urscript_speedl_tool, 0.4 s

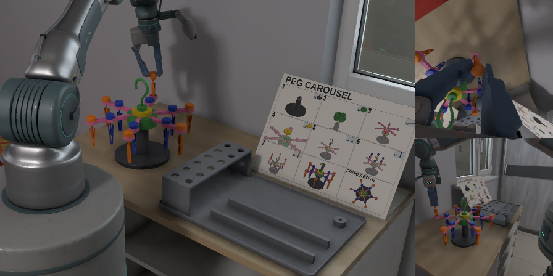R -137 615 1724, 15 99 1, 98 -15 16, 25. Base. Camera 835, 2 44 90, 100 -3 0

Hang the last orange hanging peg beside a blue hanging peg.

speedl(in_tool([0.002, -0.020, 0.130, 0.01, 0.01, 0.00]), a=5)
rq_move(189)
set_base([0.000, 0.000, 0.000])
